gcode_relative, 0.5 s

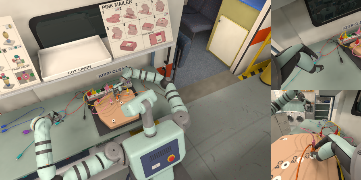R 556 44 76, -64 27 -72, 33 94 6, 1, tips 13 30 103, 14 48 105, 5 38 53. L 479 432 180, 9 -42 -90, -98 -21 0, 16, tips 13 -19 104, 13 -59 105, 5 -37 62. Base. Camera -226 263 1096, 58 -27 -76, -44 -90 -2

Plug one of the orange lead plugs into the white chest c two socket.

T1 G91 G1 X0.2 Y-0.4 Z-5.1 A0.0 B0.0 C0.0 S0.0
T1 M100 (index) 1.4 -1.2 -0.2
T2 G91 G1 X0.0 Y0.0 Z0.0 A0.0 B0.0 C0.0 S15.9
